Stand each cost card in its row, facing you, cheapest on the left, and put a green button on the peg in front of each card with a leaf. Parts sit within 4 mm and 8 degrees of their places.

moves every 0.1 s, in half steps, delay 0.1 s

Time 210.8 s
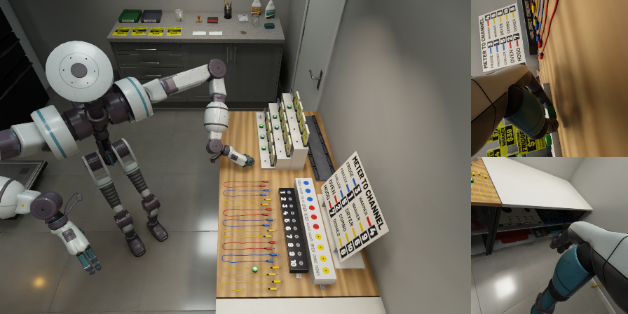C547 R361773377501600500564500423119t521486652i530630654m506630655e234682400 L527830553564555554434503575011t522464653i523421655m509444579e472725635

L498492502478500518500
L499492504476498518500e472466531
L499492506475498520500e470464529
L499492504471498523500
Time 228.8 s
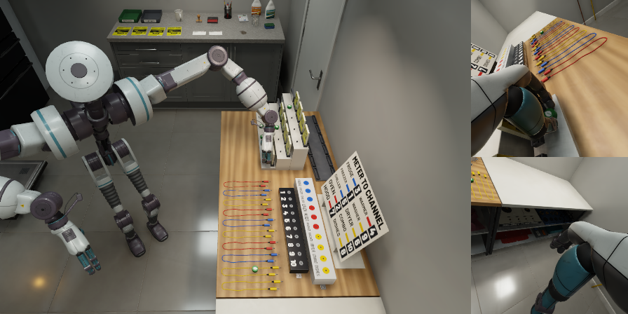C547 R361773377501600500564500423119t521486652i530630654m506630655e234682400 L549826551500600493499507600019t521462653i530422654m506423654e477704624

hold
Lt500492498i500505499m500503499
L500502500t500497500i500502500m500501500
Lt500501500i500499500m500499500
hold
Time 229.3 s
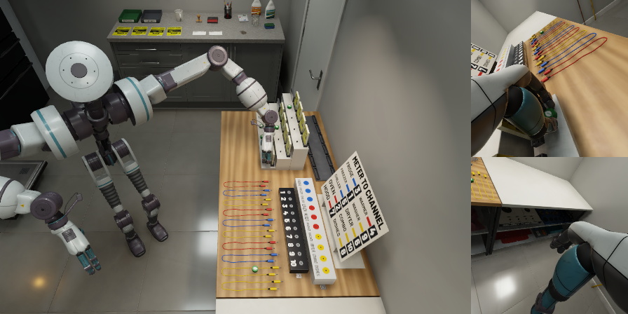C547 R361773377501600500564500423119t521486652i530630654m506630655e234682400 L549826551501600493499507600020t521463653i530422655m506423655e477704624

Lt500501500i500499500m500499500
L500500500t500501500i500499500m500499500
L500494500t500504500i500497500m500497500
L500476498t500508500i500493500m500492500
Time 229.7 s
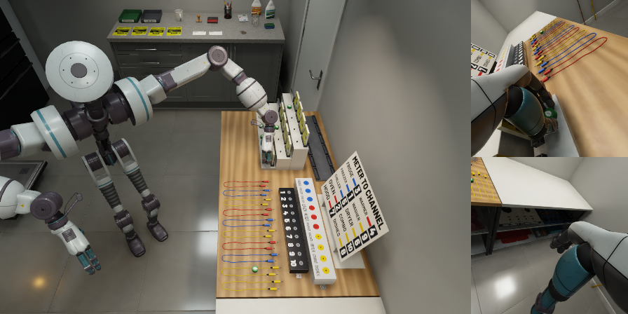C547 R361774377501600500564500423119t521486652i530630654m506630655e234682400 L549826551500600494499506600023t521464653i530420655m506421655e477703624

L499460496m500492500
L498460486500492500500t500504500m500495500
L496474474500482500500
L494490459500472500500
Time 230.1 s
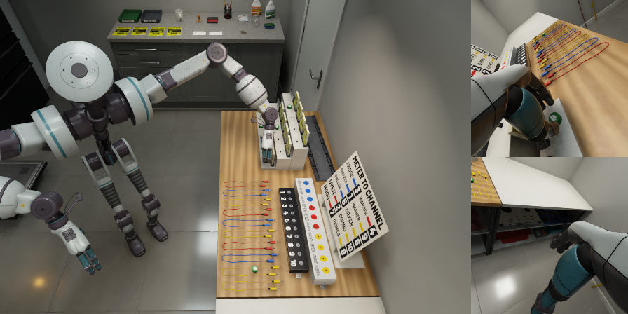C547 R361773377501600500564500423119t521486652i530630654m506630655e234682400 L548819549501600493496507600037t521471653i530413655m506413655e475697623

L491496445500466500500
L490498435500462500500
L491496431500458500500
L489498431500458500500
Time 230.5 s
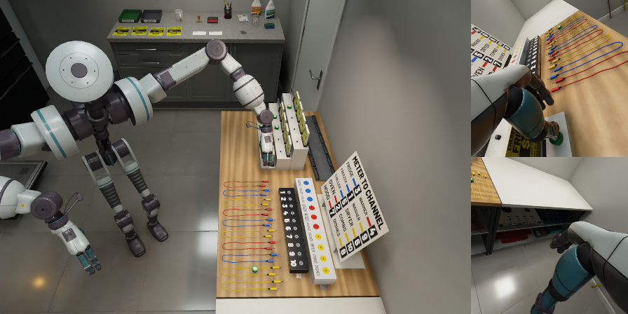C547 R361773377500600500564500423119t521486652i530630654m506630655e234682400 L547818537502600495468506595037t521471653i530413655m506413655e476690618

L489498431498458500500
L490498433498460498500
L492498433500460498500
L492496433500458498500
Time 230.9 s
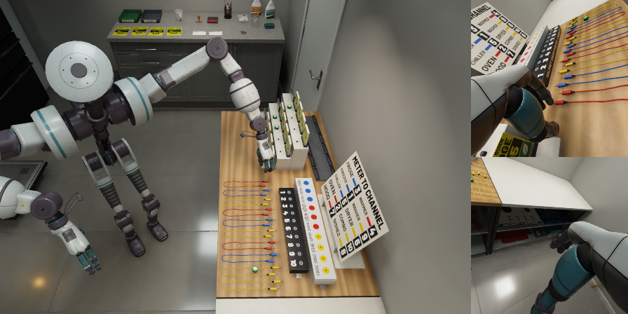C547 R361774377500600500564500423119t521486652i530630654m506630655e234682400 L545818525503600495446506584037t521471653i530413655m506413655e479683607

L489498431500458500500
L489498431500458500500
L489498431500460500500e518472408
L490498433500460500500e515474404
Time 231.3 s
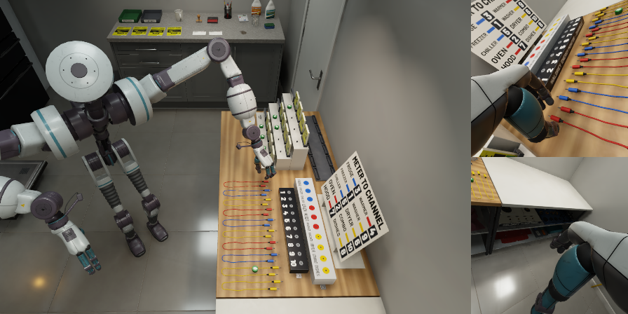C547 R361773377500600500564500423119t521486652i530630654m506630655e234682400 L543817510504600496422505562037t521471653i530413655m506413655e483676591

L490498433500460498500e514478397
L490498433500460498500e511480391
L489498431500460500500e508484394
L489500431500458500500e508498412
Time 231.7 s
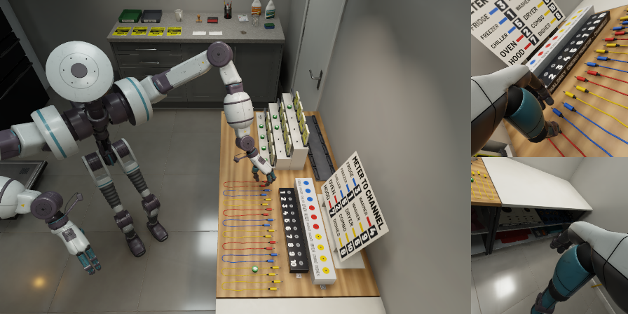C547 R361773377500600500564500423119t521486652i530630654m506630655e234682400 L541817497505600497407505538037t521471653i530413655m506413655e485672570

L491498431500458500500e512516437
L492498433502460500500e517530455
L492498434502460500500e520542462
L490500435500460500500e520546462
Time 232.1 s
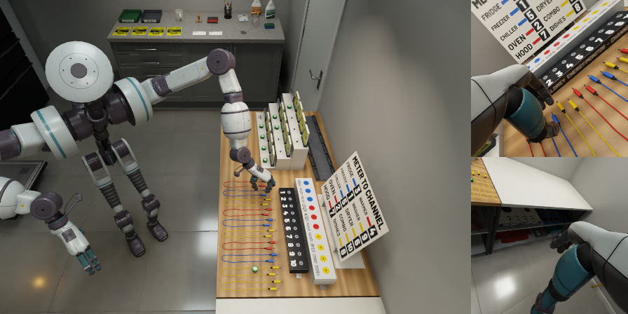C547 R361773377501600500564499423119t521486652i530630654m506630655e234682400 L539817483505600499401505510037t521471653i530413655m506413655e488677559

L490500435500460500500e520550458
L491496431500460500500e520556458
L491498431500458500500e519560453
L492500433500458500500e516560447
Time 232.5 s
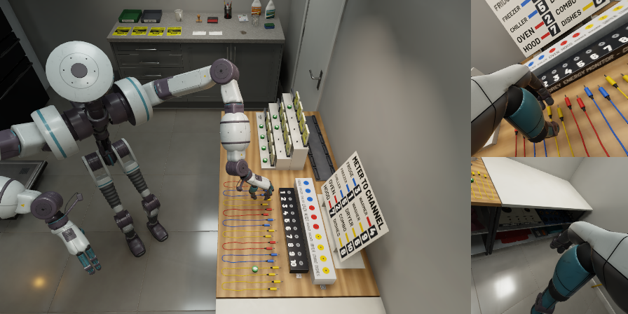C547 R361774377500600500564500423119t521486652i530630654m506630655e234682400 L537816470505600500402505481037t521471653i530413655m506413655e492688551

L490500435500460500500e509548438
L491500441500464502500e507544438
L492500451500470502500e502540449
L495498470500482500500e502526473
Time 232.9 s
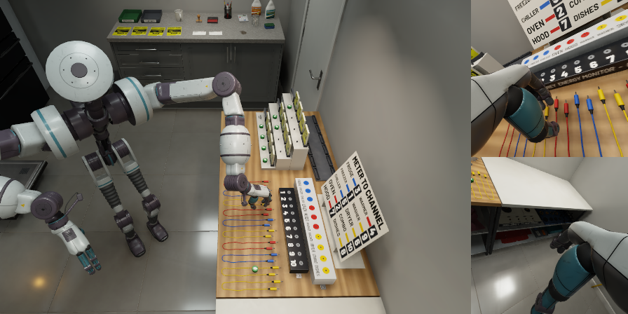C547 R361774377500600500564500423119t521486652i530630654m506630655e234682400 L535816459504600501409504458037t521471653i530413655m506413655e493698539

L498498488e501510492
hold
hold
hold
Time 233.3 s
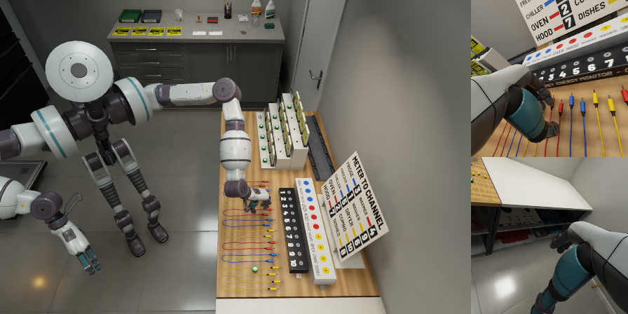C547 R361774377501600500564500423119t521486652i530630654m506630655e234682400 L535816457504600501412504454037t521471653i530413655m506413655e493699538

B504499496
B516496485
B532493470
B546489456
